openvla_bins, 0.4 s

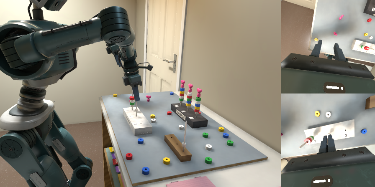R -17 21 961, 17 91 37, 30 31 -90, 4. L -127 -180 1234, 29 87 39, 31 30 -90, 40. Base. Camera 460, 2 -95 -31

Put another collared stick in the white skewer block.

127 133 129 128 128 128 64 128 128 128 128 128 128 92 128 128 128
